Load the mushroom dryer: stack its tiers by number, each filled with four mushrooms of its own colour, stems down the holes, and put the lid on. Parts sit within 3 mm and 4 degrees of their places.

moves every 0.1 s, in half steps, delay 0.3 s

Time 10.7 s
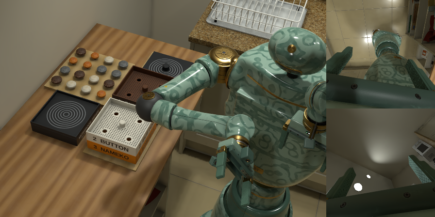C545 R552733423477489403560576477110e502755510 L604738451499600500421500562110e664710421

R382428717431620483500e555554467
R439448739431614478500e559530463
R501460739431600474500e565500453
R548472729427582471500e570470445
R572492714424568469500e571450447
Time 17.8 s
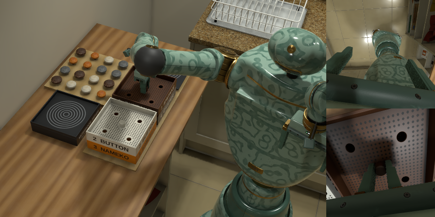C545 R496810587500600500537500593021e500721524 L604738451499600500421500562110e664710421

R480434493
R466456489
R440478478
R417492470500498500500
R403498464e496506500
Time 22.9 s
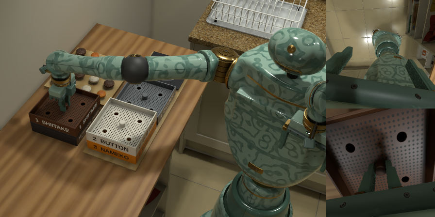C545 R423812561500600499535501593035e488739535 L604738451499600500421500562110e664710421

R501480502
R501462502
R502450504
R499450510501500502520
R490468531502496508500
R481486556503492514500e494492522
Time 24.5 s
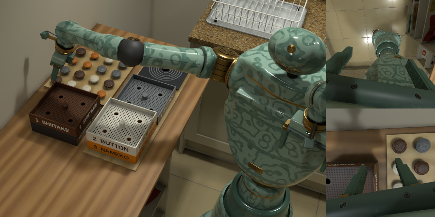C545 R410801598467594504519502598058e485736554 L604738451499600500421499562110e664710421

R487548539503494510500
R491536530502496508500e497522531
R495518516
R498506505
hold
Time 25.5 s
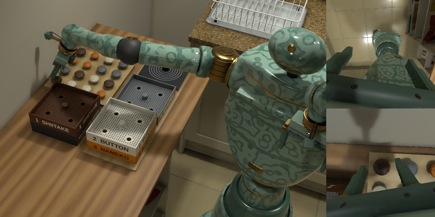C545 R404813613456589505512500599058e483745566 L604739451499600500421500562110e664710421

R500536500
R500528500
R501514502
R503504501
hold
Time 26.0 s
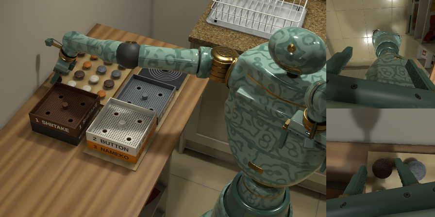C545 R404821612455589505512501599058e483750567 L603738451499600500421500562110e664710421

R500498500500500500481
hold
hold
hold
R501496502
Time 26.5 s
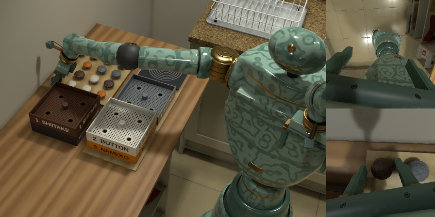C545 R404823612455589505512501599047e483752567 L604738451499600500421500562110e664710421

R501482502
R502462499
R502436492
R507420483
R514418463e507430451
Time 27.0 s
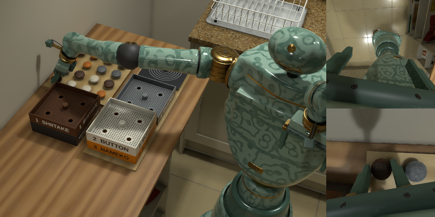C545 R404821612455589505512501599041e483751567 L603738451500600500421500562110e664710421

R522424445
R523434435
R524446436
R524468436
R525486434
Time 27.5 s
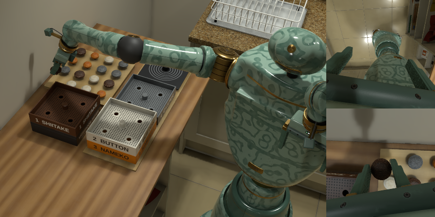C545 R407801603454589505512501599041e485736557 L604738451500600500421500562110e664710421

R528496418
R535500406
R537500397
R537500397e549482418
R537500397e550486425
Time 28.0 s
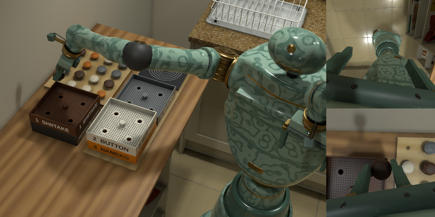C545 R414796584454589505512501599041e490727538 L603738451500600500421500562110e664710421

R538500399
R537504405499500498500
R533510414
R523524437
R514538463
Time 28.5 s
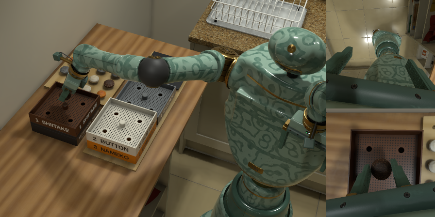C545 R424796558454589505512500599041e503724516 L604738451500600500421500562110e664710421

R507542483
R502536492
R501520497
hold
hold
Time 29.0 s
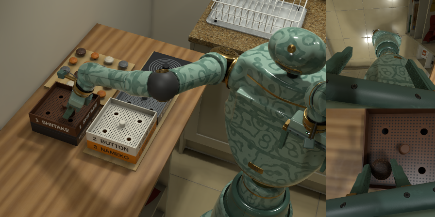C545 R428804546455589505512500599041e510729507 L603738451500600500421500562110e664710421

R503500505
R504504507
R502510504
R501514502
R500520500
R500522500
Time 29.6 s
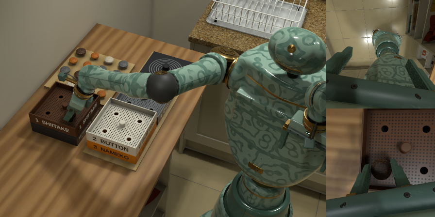C545 R429806546455589505512501599041e510730506 L604738451499600500421500562110e664710421

R500518500
R501510502500500500509
R501504502
hold
hold
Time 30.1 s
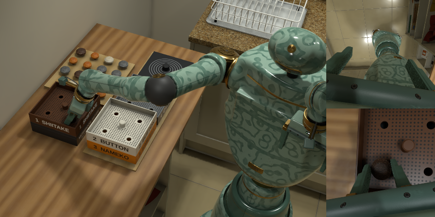C545 R429811546455589505512501599041e508733506 L604738451499600500421500562110e664710421

R501496502
R501478502
R502458504e507470505 Le498500501
R507450512
R515452528499496498508
R526468556499492494500
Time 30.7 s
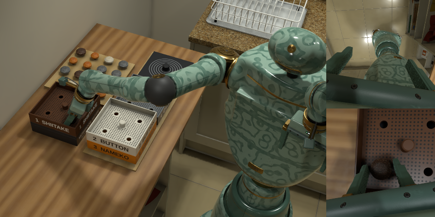C545 R429810546455589505512501599050e509733506 L603739451500600500421500562110e664710421

R538488582500490491500
R547500598501490490500
R551500605501488490500
R552500608500488488500e462476569
R551502606500488488500
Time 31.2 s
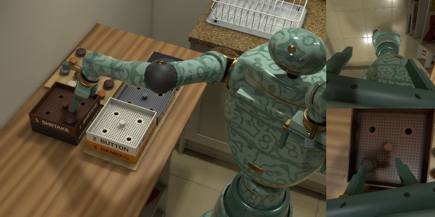C545 R434801557458591502507501600058e507724512 L604739450499600500421499562110e664710421

R546504593500488491500
R541508583501490493500
R537524576501492493500
R538542577501492490500
R537554580501490490500
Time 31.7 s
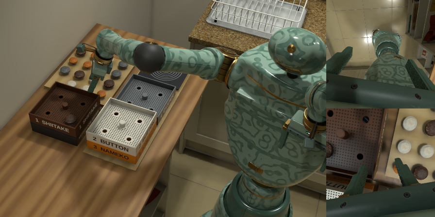C545 R447801583466594498496501600058e498719528 L604738451499600500421499562110e664710421

R535552577501490493500
R529542557500494496500
R519530535501498497500
R508516514
R502504504
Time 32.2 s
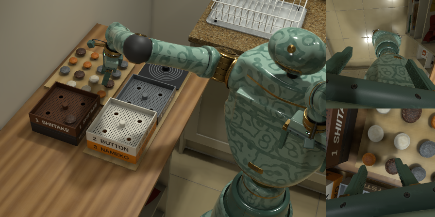C545 R456812603473596496487501599058e490725545 L603738451499600500421499562110e664710421

hold
hold
R502514504500498500500
R503530505
R501538506
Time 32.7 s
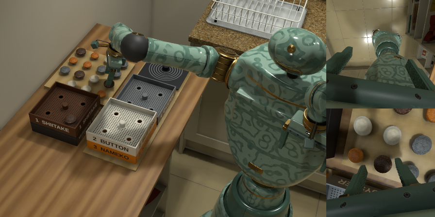C545 R458816608474597496486501599058e488728549 L604738451499600500421500562110e664710421

R501534502
R501520502
R502506499
hold
R500500500500500500481
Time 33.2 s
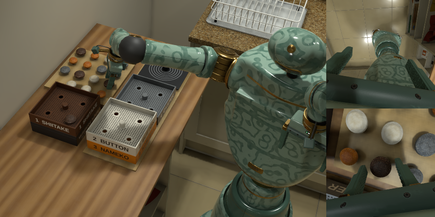C545 R459823609475597495485501599058e486732551 L603738451499600500421500562110e664710421

hold
hold
hold
R500496500
R500482500
R499462498
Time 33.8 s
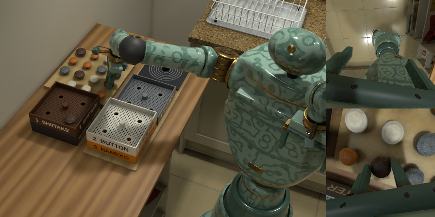C545 R458823609475597495485501599041e486732551 L604738451499600500421500562110e664710421

R493440492e515460485
R483426482
R466430464
R452440449
R439448435
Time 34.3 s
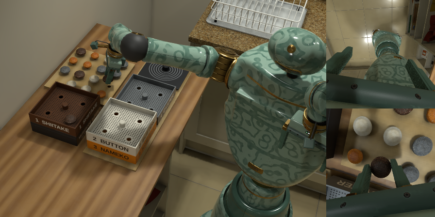C545 R457814607474597495486501599040e488728549 L604738451500600500421500562110e664710421

R434454429
R436460433
R441466439
R449478444
R451490447
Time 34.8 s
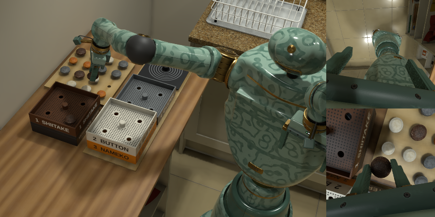C545 R443800592475597496485501599040e493721539 L604739451500600500421500562110e664710421

R444496439
R431498428
R426500420e493524492
R427500421e491524500
R430502427
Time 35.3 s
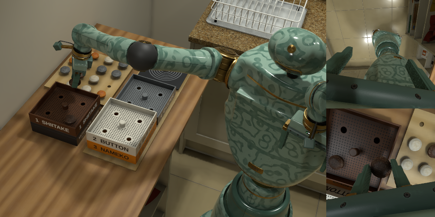C545 R428796577475597495485501599040e494723533 L604738451499600500421500562110e664710421

R437506434
R453522453
R472536470
R486542487
R494538497
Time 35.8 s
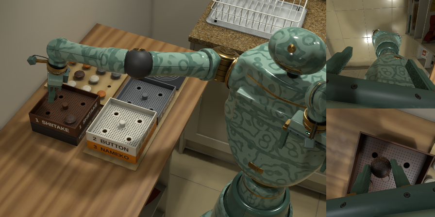C545 R411797557475597496485501599040e491731533 L604738451499600500421500562110e664710421

R498522501
hold
hold
R499500498
R498504496
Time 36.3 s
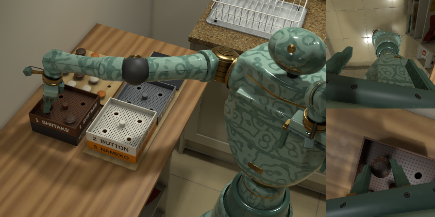C545 R408806555475597495485501599040e489739534 L603738451499600500421500562110e664710421

R499510498
R500514500
R501520502
R501522502
R500518500
R500510500500500500510
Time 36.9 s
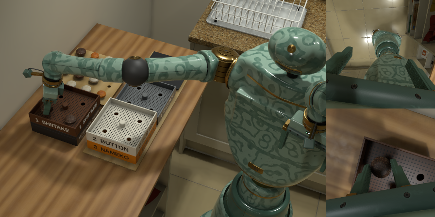C545 R407808554475597495485501599040e489740534 L604738451499600500421500562110e664710421

hold
hold
hold
R500496500
R500482500
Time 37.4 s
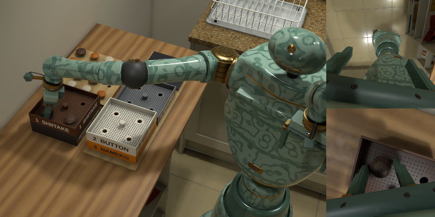C545 R407812554475597495486501599050e488743534 L604738451499600500421500562110e664710421

R501464502
R503450501
R503450505
R507466517500504500500e503472505
R510484535499508498507
R518496563500514496500
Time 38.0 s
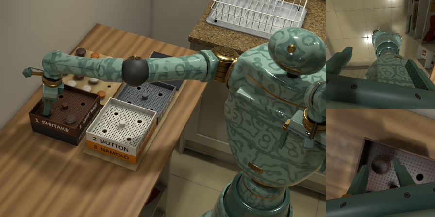C545 R407805554475597495486501599050e489739534 L604738451499600500421500562110e664710421

R526500589500520496500
R531500602500522496500
R534500607500524496500
R534500607499524494500e489490551
R534502607499524494500
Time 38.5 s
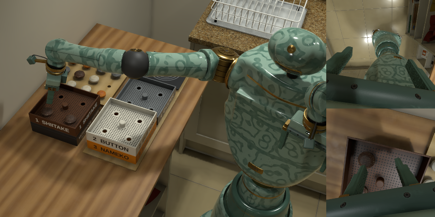C545 R411801566476597497495502600057e488735538 L603738451499600500421500562110e664710421

R533506605500524496500
R532516604502522495500
R531530597502522495500
R529542594500520496500
R527548588500520496500
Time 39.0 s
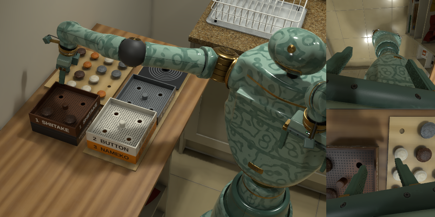C545 R419802594481598501517502599057e486733550 L604738451499600500421500562110e664710421

R523546576500518496500
R516536555501512497500
R510526531500506500500
R505512513
hold
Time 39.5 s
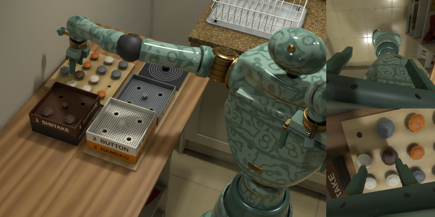C545 R426812618486599504534501594057e484741566 L604738451499600500421499562110e664710421

R500498500500500500500
hold
hold
R499516498e498506505
R498532496e498514508
R498540496
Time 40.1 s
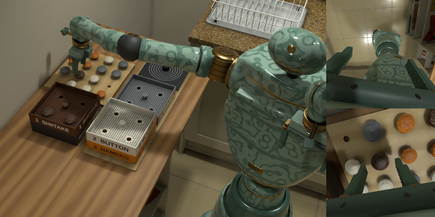C545 R428816622487599504537501593057e484744569 L604738451499600500421500562110e664710421

R497534499
R500520500
R500506500
hold
R500500500500500500482
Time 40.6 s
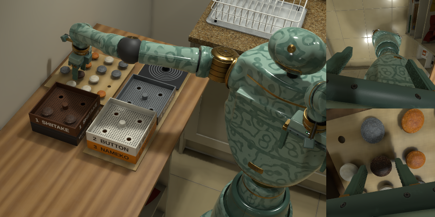C545 R427824621487599504537501593057e483747570 L603738451499600500421500562110e664710421

hold
hold
hold
R502496499
R502480499
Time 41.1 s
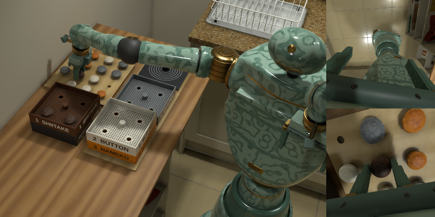C545 R427824621487599504537501593041e483748571 L604738451499600500421500562110e664710421

R502462499
R503442489
R507430476
R512430450
R516440430
R518450412e515450414
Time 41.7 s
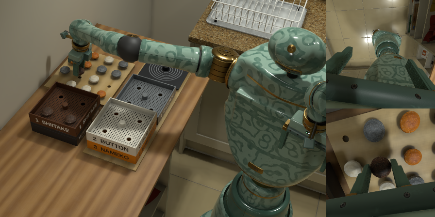C545 R427817621487599504537501593041e484744568 L604738451500600500421500562110e664710421

R521458404e522454411
R522462399
R521464402
R520474407
R519486414
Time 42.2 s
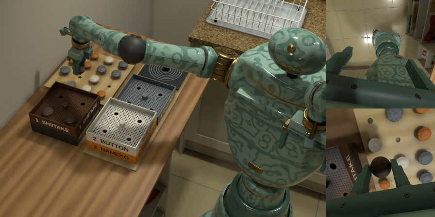C545 R431802602486599504537501593041e487731549 L604738451500600500421500562110e664710421

R519498414
R519508414
R514524433
R511536458499500498500
R506542481e503512489
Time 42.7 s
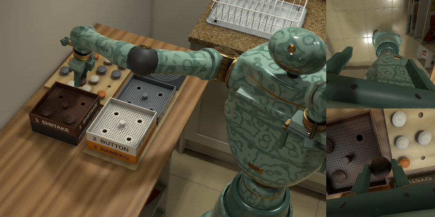C545 R436797578486599505537501593041e495725528 L604738451500600500421500562110e664710421

R502538495e497510499
R500522500e497510499
R500506500
hold
hold
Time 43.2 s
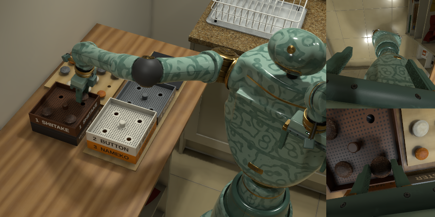C545 R439805568487599504537501593041e498729521 L603739451500600500421500562110e664710421

R498502501
R498504501
R498508501
R500514500
R500520500
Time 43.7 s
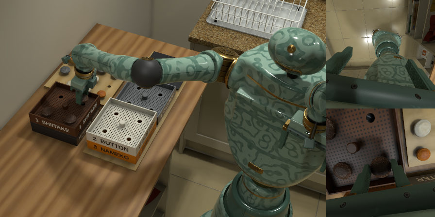C545 R438806568487599504537501593041e498729521 L604739451499600500421500562110e664710421

R501522502
R501518502
R500510500500500500509
R500504500
hold
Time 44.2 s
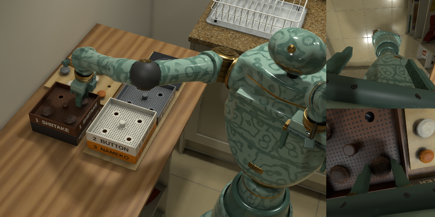C545 R438811568487599504537501593041e497732521 L604738451499600500421500562110e664710421

hold
R502496499
R502478499
R501458502
R501440506
R500436516500500500508
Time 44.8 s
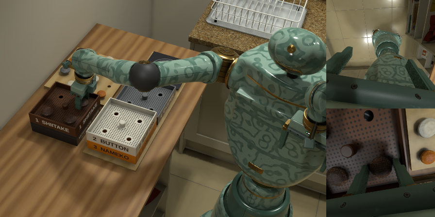C545 R438812568487599504537501593050e497733521 L604738451499600500421500562110e664710421

R495454537502502504500
R490478565504506507500
R485492593505508509500
R484498612505510509500
R484504621506510511500e466510571
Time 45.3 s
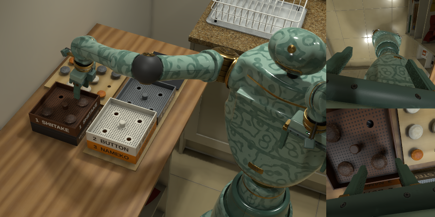C545 R438799571486599505537501593058e498726523 L604738450499600500421499562110e664710421

R483508619507510512500e470510574
R482514617507510512500e470520578
R482520617507510512500
R483524619507510512500
R482524617507508512500
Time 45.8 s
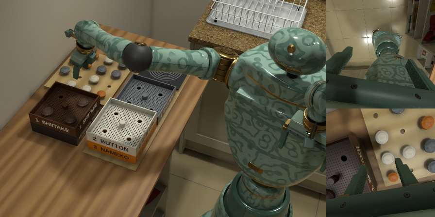C545 R433799599479597511545500589058e490728539 L604738451499600500421499562110e664710421

R482522617508508511500
R482522617508510511500
R482522617507510512500
R483522614507510512500
R485522602506508511500
